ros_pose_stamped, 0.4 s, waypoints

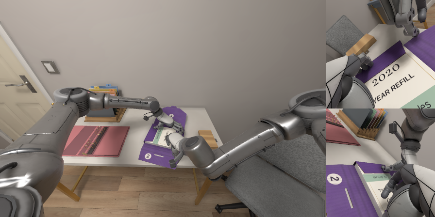R 476 63 56, 14 12 -98, 77 61 18, 25, tips 15 23 122, 17 79 124, 6 47 80, -11 43 71. L 620 113 12, 1 1 -100, 3 100 1, 104, tips 6 40 114, 25 -142 112, 7 -144 112, -11 -143 108. Base. Camera 140 21 556, 79 19 -58, 24 -97 0
right_pose: {position: {x: 0.4757, y: 0.0633, z: 0.0561}, orientation: {x: 0.435, y: 0.896, z: 0.083, w: 0.039}}
right_gripper: {position: 0.0247}
right_thumb: {thumb_x: 0.0151, thumb_y: 0.0225, thumb_z: 0.1219}
right_index: {index_x: 0.0167, index_y: 0.0794, index_z: 0.1238}
right_middle: {middle_x: 0.0063, middle_y: 0.0474, middle_z: 0.0799}
right_ring: {ring_x: -0.0108, ring_y: 0.0435, ring_z: 0.0712}
left_pose: {position: {x: 0.6199, y: 0.1130, z: 0.0125}, orientation: {x: 0.016, y: 1.000, z: 0.003, w: 0.004}}
left_gripper: {position: 0.1037}
left_thumb: {thumb_x: 0.0057, thumb_y: 0.0395, thumb_z: 0.1144}
left_index: {index_x: 0.0250, index_y: -0.1421, index_z: 0.1119}
left_middle: {middle_x: 0.0066, middle_y: -0.1437, middle_z: 0.1121}
left_ring: {ring_x: -0.0112, ring_y: -0.1431, ring_z: 0.1083}
base: {forward: 0.0000, left: 0.0000, turn_left: 0.000}

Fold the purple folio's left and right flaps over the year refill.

right_pose: {position: {x: 0.4450, y: 0.0693, z: 0.0517}, orientation: {x: 0.563, y: 0.816, z: 0.105, w: 0.076}}
right_gripper: {position: 0.0245}
right_thumb: {thumb_x: 0.0155, thumb_y: 0.0224, thumb_z: 0.1220}
right_index: {index_x: 0.0168, index_y: 0.0796, index_z: 0.1234}
right_middle: {middle_x: 0.0061, middle_y: 0.0467, middle_z: 0.0802}
right_ring: {ring_x: -0.0108, ring_y: 0.0439, ring_z: 0.0714}
left_pose: {position: {x: 0.6196, y: 0.1141, z: 0.0071}, orientation: {x: 0.015, y: 1.000, z: 0.008, w: 0.001}}
left_thumb: {thumb_x: 0.0057, thumb_y: 0.0403, thumb_z: 0.1145}
left_index: {index_x: 0.0243, index_y: -0.1421, index_z: 0.1120}
left_middle: {middle_x: 0.0046, middle_y: -0.1366, middle_z: 0.1151}
left_ring: {ring_x: -0.0110, ring_y: -0.1428, ring_z: 0.1082}
